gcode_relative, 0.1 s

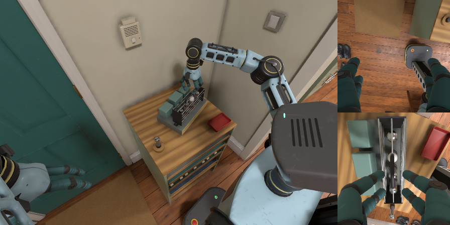R 550 -206 1039, 0 0 -100, -98 -19 0, 30, tips 19 -23 131, 19 23 131, -19 23 131, -19 -23 131. L 369 434 1227, 0 0 -100, 0 -100 0, 112, tips 19 66 131, 19 -66 131, -19 -66 131, -19 66 131. Base. Camera 142 282 1592, 50 -40 -77, -66 -75 -4

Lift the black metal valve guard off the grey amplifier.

T1 G91 G1 X0.7 Y0.8 Z-8.2 A0.0 B0.0 C0.0 S13.0
